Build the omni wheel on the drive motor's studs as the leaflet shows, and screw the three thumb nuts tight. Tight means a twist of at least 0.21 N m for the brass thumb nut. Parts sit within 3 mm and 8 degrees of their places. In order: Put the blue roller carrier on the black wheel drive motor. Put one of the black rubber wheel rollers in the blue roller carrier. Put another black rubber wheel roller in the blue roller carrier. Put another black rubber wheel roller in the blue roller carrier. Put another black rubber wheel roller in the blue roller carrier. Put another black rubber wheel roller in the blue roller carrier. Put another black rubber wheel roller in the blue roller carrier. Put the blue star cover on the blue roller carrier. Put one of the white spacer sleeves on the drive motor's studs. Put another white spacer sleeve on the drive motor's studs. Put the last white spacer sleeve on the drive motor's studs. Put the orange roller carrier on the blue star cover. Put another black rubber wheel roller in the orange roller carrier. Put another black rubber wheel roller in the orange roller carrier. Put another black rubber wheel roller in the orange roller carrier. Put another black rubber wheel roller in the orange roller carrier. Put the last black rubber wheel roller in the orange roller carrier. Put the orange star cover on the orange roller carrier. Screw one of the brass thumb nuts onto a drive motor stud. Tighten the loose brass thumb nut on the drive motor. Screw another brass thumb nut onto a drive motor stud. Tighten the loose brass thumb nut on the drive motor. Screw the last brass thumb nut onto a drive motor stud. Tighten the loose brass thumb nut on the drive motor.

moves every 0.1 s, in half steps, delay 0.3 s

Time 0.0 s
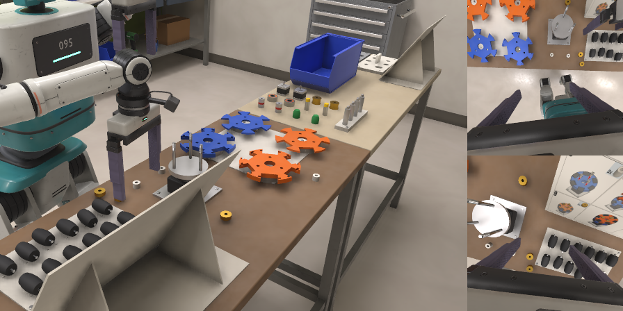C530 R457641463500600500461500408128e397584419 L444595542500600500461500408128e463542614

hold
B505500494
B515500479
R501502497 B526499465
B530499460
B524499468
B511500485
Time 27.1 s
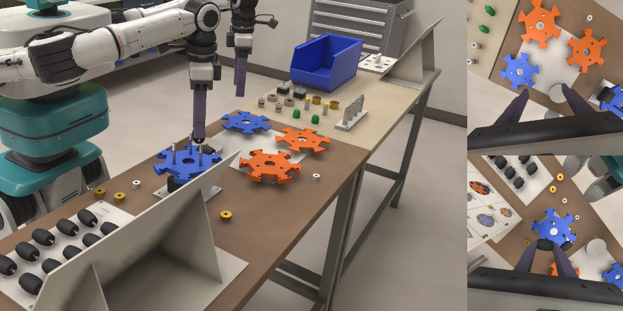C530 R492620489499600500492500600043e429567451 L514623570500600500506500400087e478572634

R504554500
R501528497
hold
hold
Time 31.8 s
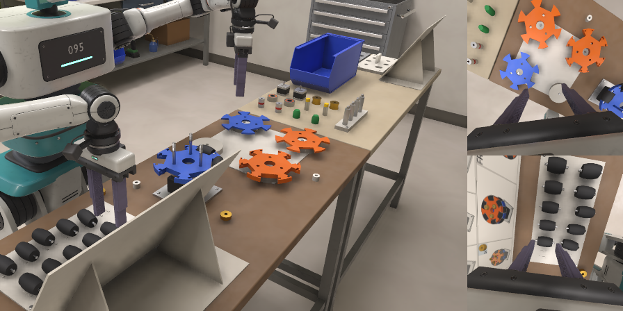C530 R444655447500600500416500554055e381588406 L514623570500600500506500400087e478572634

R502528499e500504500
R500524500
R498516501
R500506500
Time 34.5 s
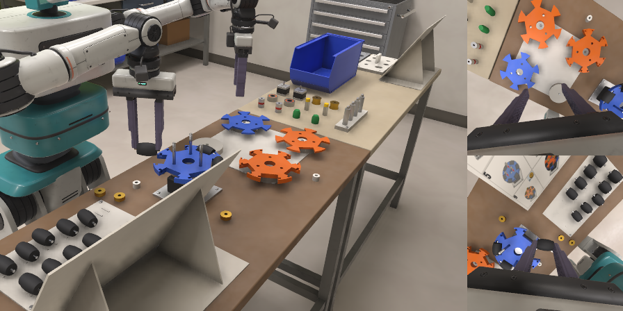C530 R461625482500600500400500500043e411572425 L514622570500600500506500400087e478572634

R536502578502464499500
R535520574502466499500
R527552558501472497500
R519576538501482497500
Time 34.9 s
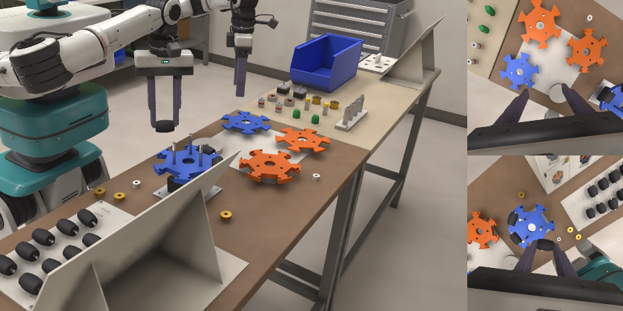C530 R469620500500600500404500472043e423568440 L514623570500600500506500400087e478572634

R510572518500492500500
R502552504500498500500
R500528500
hold
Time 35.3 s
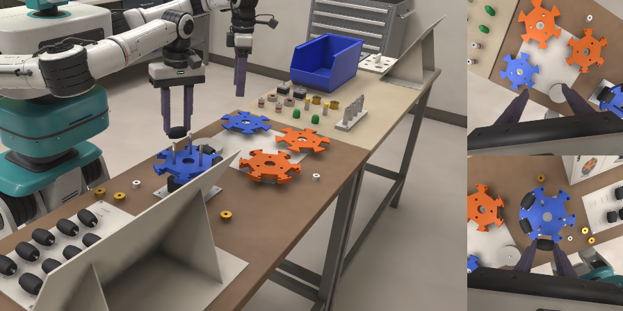C530 R474632511500600500411500455043e430573451 L514623570500600500506500400087e478572634

hold
hold
R499504498
R499510498
R500516500
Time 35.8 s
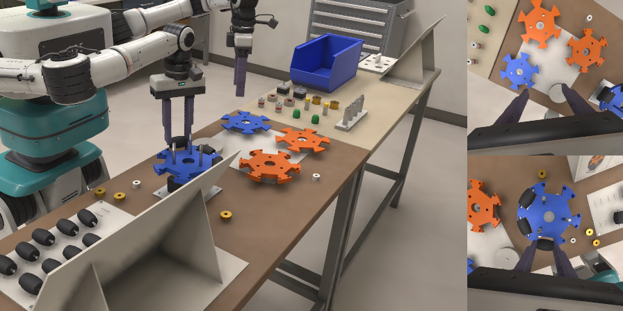C530 R474638512500600500411500455043e431577451 L514623570500600500506500400087e478572634

R500518500
R500518500
R500514500
R500508500
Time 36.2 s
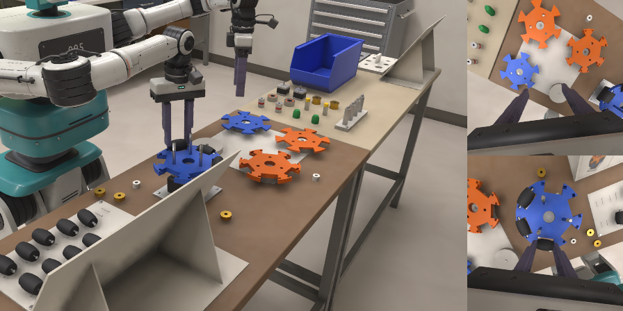C530 R474640511500600500411500455043e431578451 L514623570500600500506500400087e478572634

hold
hold
hold
R500500500500500500512
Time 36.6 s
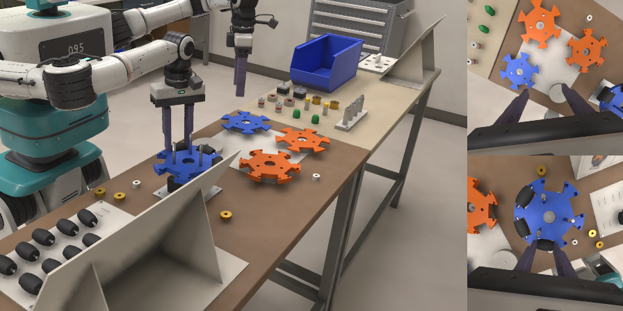C530 R474643511500600500411500455043e431580450 L514623570500600500506500400087e478572634

hold
hold
hold
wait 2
R500492500
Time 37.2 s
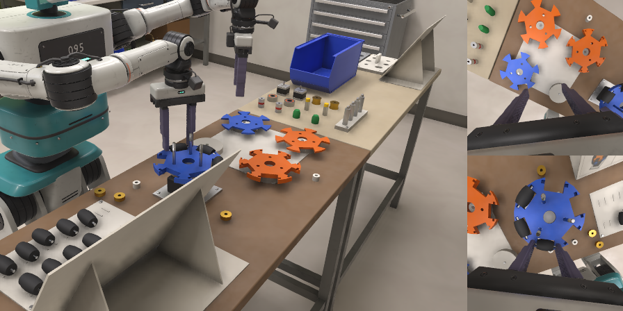C530 R474643511500600500411500455055e431580450 L514623570500600500506500400087e478572634

R497476499
R488464488500508500500
R476462469500518500500
R463474455500528500500
